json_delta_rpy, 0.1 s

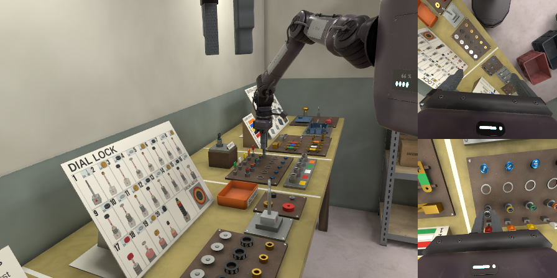R 62 -761 55, 1 0 -100, 69 72 0, 14. L 513 -6 476, 0 0 -100, 0 100 0, 110. Base. Camera 674 413 471, -28 -92 -27, -95 31 -6

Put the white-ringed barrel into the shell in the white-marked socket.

{"right": {"position": {"x": -2.3, "y": 11.3, "z": 11.8}, "grip": 0.00}}
